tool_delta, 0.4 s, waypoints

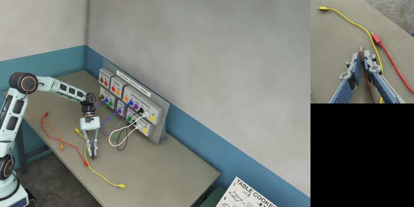R -125 1044 961, 27 71 -66, -93 0 -38, 10. Base. Camera 1072, 12 57 81, 98 -20 0

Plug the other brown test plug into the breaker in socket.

R523498451506500494490 B500500500
